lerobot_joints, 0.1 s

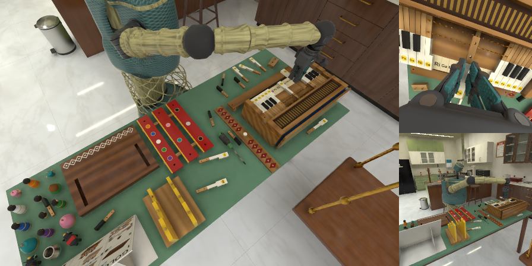R joints 115 9 64 62 123 85 69, 895 60 192, -2 1 -100, -38 -92 0, 12. Torso joints 457. Base. Camera 873 -785 890, -27 41 -87, 85 53 -1
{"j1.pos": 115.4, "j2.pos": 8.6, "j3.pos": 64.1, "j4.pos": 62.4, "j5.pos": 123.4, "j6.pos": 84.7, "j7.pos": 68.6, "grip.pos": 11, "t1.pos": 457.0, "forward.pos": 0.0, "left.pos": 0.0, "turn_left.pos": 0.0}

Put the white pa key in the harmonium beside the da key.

{"j1.pos": 113.4, "j2.pos": 6.7, "j3.pos": 63.6, "j4.pos": 58.8, "j5.pos": 122.4, "j6.pos": 83.9, "j7.pos": 67.3, "grip.pos": 6, "t1.pos": 457.1, "forward.pos": 0.0, "left.pos": 0.0, "turn_left.pos": 0.0}
